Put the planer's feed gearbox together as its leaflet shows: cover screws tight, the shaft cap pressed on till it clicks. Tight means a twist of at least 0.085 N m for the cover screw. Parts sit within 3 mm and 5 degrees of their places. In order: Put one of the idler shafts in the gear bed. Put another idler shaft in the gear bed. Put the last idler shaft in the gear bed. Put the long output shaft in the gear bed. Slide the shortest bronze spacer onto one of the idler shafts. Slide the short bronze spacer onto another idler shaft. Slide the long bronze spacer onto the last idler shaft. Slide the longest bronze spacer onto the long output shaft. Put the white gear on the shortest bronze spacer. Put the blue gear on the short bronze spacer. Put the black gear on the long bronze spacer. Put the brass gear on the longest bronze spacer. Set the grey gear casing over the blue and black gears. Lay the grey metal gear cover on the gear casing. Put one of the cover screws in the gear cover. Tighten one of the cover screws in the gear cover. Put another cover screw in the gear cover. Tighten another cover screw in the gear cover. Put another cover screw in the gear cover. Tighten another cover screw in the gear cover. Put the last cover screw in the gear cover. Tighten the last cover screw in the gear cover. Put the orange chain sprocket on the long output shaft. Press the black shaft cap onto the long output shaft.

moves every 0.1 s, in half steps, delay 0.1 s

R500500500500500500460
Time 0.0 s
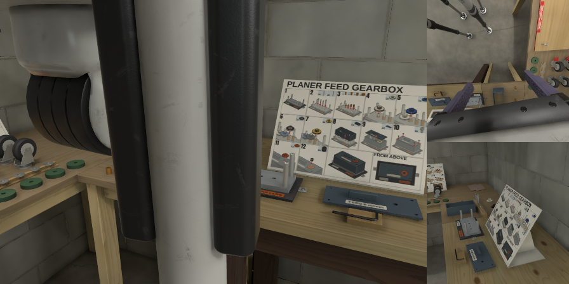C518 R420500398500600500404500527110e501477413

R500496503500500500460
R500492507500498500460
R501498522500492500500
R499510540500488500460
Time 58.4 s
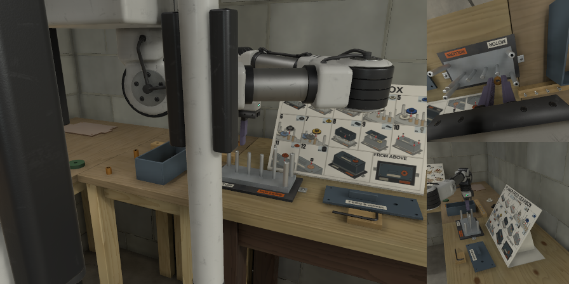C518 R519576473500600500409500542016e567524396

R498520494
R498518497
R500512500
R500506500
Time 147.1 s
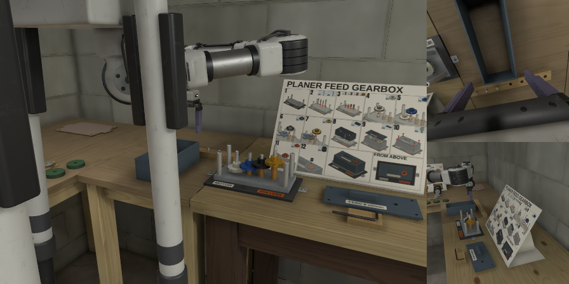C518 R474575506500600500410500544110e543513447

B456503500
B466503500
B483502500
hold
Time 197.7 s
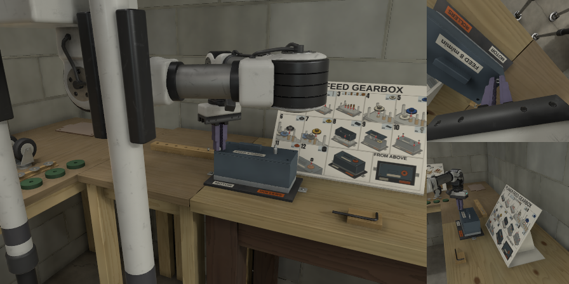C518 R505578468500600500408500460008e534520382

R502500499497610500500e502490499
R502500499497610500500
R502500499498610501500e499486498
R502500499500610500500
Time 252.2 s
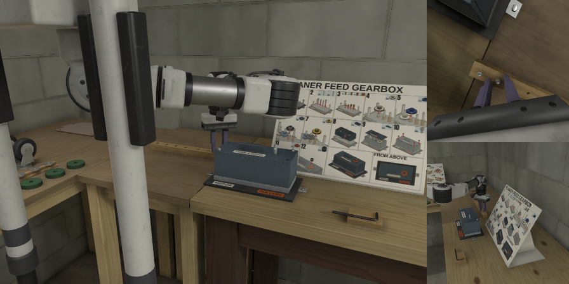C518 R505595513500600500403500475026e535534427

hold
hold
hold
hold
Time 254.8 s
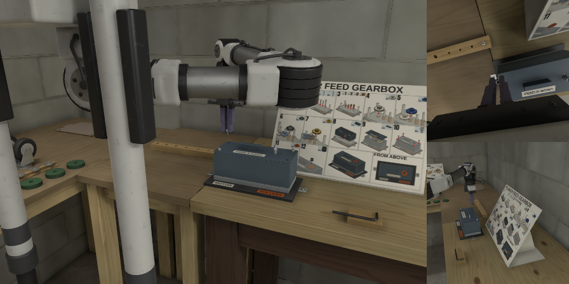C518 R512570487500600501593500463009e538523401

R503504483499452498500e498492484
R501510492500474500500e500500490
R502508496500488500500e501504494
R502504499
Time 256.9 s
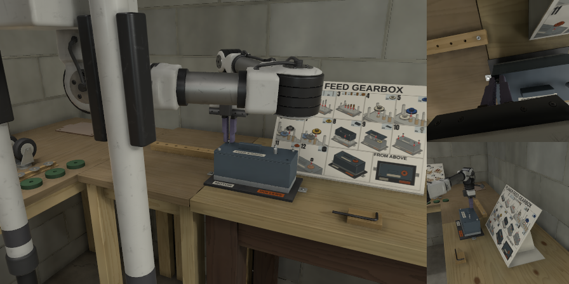C518 R513577484500600500589500454009e538527397

R500504500498608501500e500502497
R500504500500608500500
R500504500500608500500e499500498
R498504501498606501500e502498499
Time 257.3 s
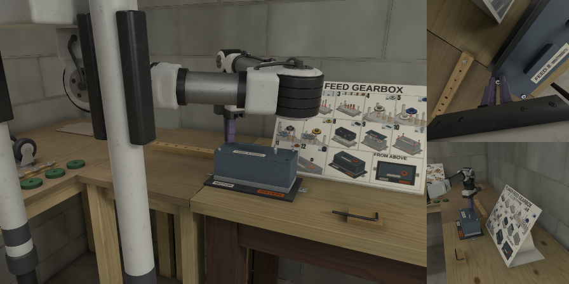C518 R513577484500600500529500404009e538527397

R498504501498606501500
R498504501498606501500
R498504501500606500500e500496497
R498504501500608500500
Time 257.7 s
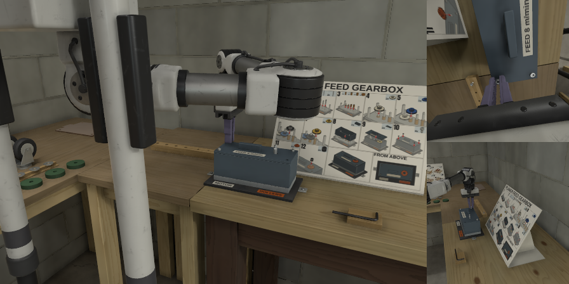C518 R513577484500600500452500412009e538527397

R498504501500608500500
R498504501500606503500e499504498
R500504503500606503500
R500504503500606500500e500502500
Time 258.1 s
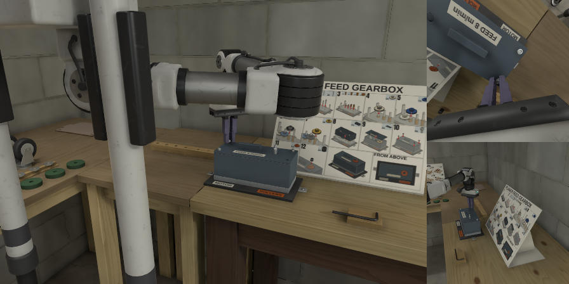C518 R513577484500600500404500474009e538527397

R500504503500606500500e500502503
R500504503500606500500
R500504503500606500500e502500499
R501504502500606500500
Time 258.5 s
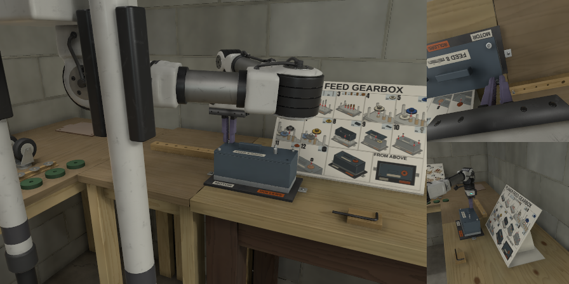C518 R513577484500600500414500550009e537527397

R501504502498608501500e500502500
R501504502500608500500
R501504502500606500500e500496497
R501504502500606500500
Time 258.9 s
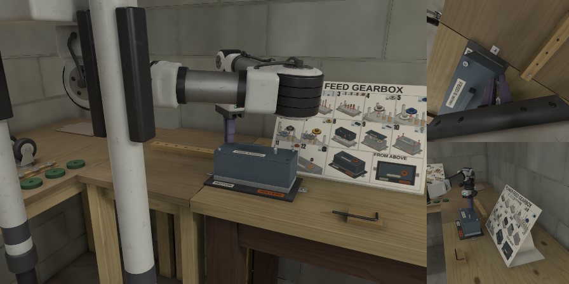C518 R512577484500600500476500597009e538527397

R501504502500606500500
R501504502500606500500e500498497
R501504502500606500500
R500504500498600501515
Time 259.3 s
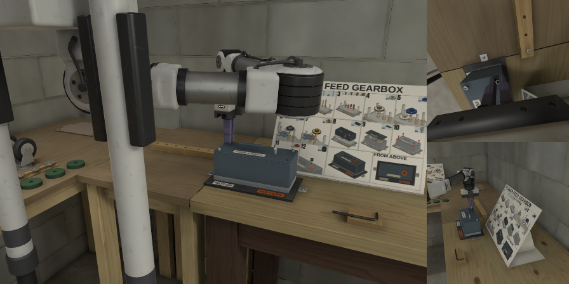C518 R512578484500600500552500585009e538526397

R500504500500566500508
R500504500500530500500
R500506500
R500508500
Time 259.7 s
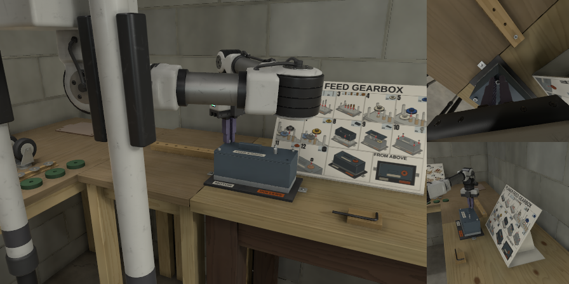C518 R513578484500600500582500557009e538527397

hold
hold
hold
hold
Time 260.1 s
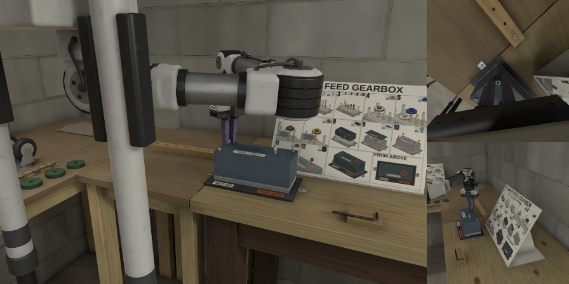C518 R513578484500600500582500557016e538527397

hold
R500500500
R500498500500492500500
R500496500500454500500e500494500
R500496500500412500500
R500500500500394500500e500498500
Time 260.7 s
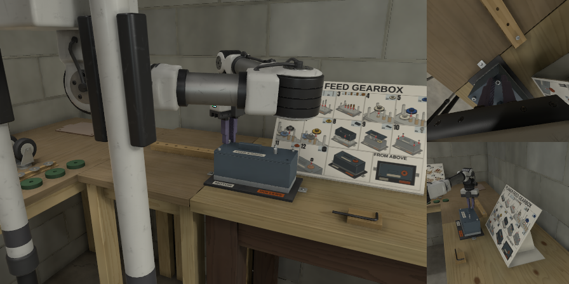C518 R513578484500600500573500568017e538527397

R500502500500390500500
R500500500500390500500e500500500
R500500500500390500500
R501500502502390499500e500500497
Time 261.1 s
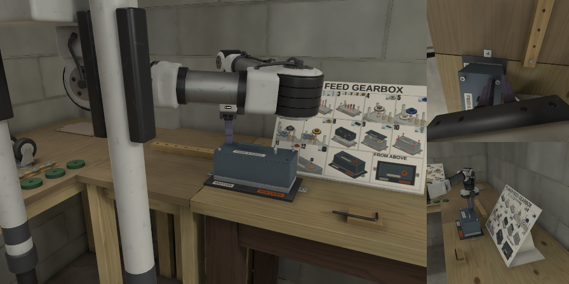C518 R512578484500600500502500600017e538527397

R500500500503390500500
R502500499500390500500e500498497
R500500500500388500500
R500500500500388500500e501498502
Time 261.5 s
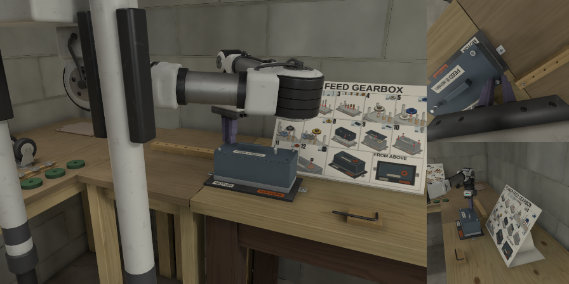C518 R513578484500600500428500569017e537527397

R500500500500390500500
R500498500502390499500e499498498
R500498500502390499500
R500502500500390500500
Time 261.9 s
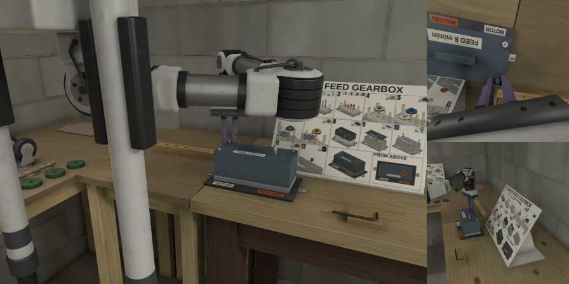C518 R513577484500600500400500493017e538527397

R500504500500390500500e500502503
R500500500502390499500
R500500500502390499500
R500500500500390500500e501496502
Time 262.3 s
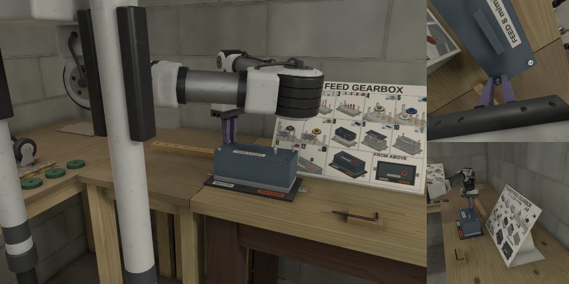C518 R513578484500600500437500422017e537527397

R500500500500390500500
R500500500502390499500e500498497
R500498500502390499500
R500500500500390500500
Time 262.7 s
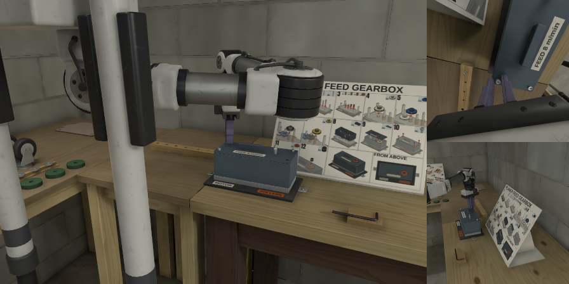C518 R513578484500600500514500401017e538527397

R500500500500388500500e500498503
R500500500502390499500
R500500500502390499500e501498494
R500500500500390500500
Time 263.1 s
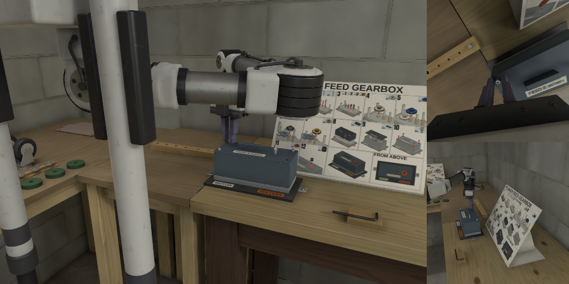C518 R513578484500600500583500443017e538527397

R500500500500396500483e500498497
R500500500501432502500
R500500500500470500500
hold
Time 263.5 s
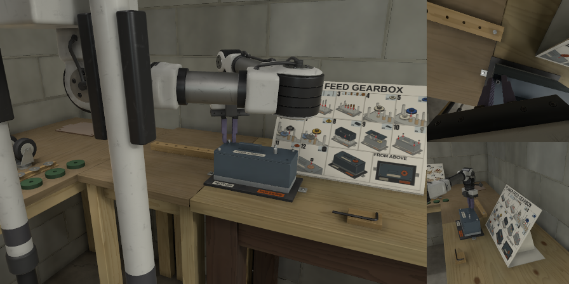C518 R513578484500600500600500510017e538527397

R500500500500498500500
hold
hold
hold
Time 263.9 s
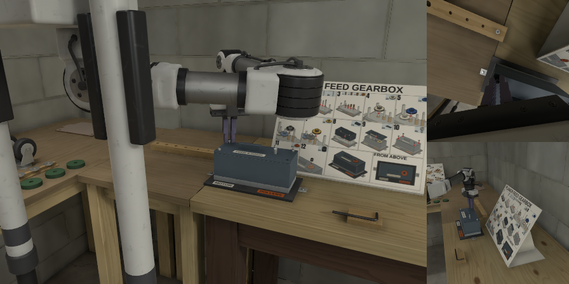C518 R513578484500600500599500514009e538527397

hold
R500500500500546500500
R500500500500592500500e500500497
R500500500500608500500
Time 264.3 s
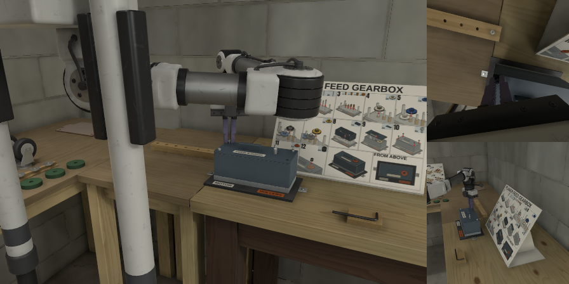C518 R513578484500600500600500490009e538527397

R500500500498610501500e500500500
R500500500498610501500
R500500500498610501500e500498503
R500500500500610500500
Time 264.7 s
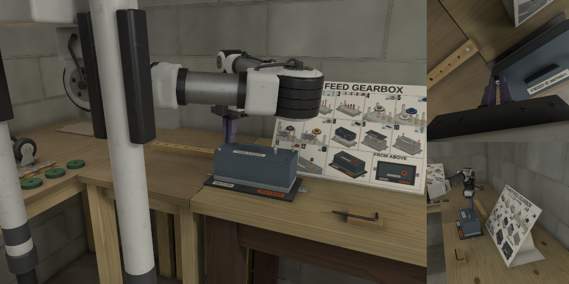C518 R513578484500600500561500421009e538527397

R500500500500610500500e500494500
R500500500498610501500
R500500500498610501500
R498500501498610501500e500500503
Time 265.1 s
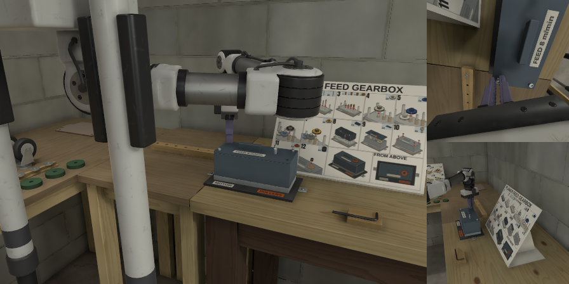C518 R513578484500600500483500401009e538527397

R498500501498610501500
R500500500500610500500e500494500
R500500500500612500500
R500500500498612501500
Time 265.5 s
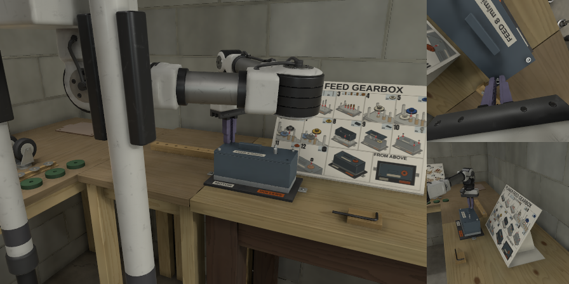C518 R513578484500600501416500445009e538527397

R498500501498610501500
R500500503498610501500e500496503
R501500502500610500500
R501500502500610500500e500498500
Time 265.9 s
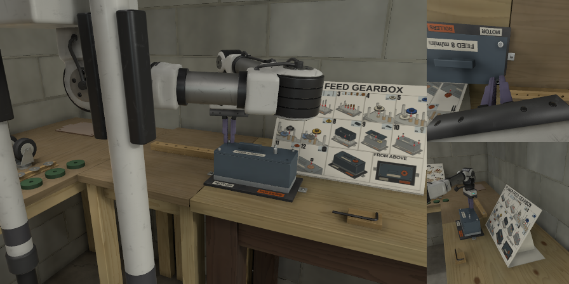C518 R513578484500600500403500525009e538527397

R501500502500610500500
R500500500500610500500e500500497
R500500500500610500500
R501500502500610500500e500498500
